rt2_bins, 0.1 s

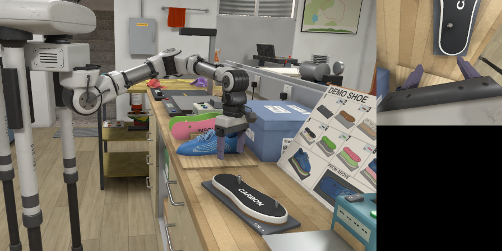R 739 -95 100, 1 0 -100, -71 -70 -1, 84. Base. Camera 626 -1043 445, -2 96 -27, 100 4 4

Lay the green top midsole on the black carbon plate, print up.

0 124 146 131 128 128 138 154 128 128 128
